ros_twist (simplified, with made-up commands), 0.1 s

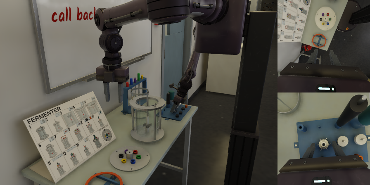R 329 -363 34, 36 -3 -93, -9 -100 0, 60. L 361 379 383, 0 0 -100, -98 -18 0, 40. Base. Camera -51 1050 691, 39 -85 -34, -91 -41 -2

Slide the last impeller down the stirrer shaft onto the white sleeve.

right_twist: {linear: {x: -0.001, y: 0.002, z: -0.010}, angular: {x: 0.00, y: 0.00, z: 0.02}}
right_gripper: {position: 0.060}
left_twist: {linear: {x: 0.004, y: -0.001, z: -0.001}, angular: {x: 0.00, y: 0.00, z: 0.00}}
left_gripper: {position: 0.040}
cmd_vel: {linear: {x: 0.000, y: 0.000}, angular: {z: 0.00}}
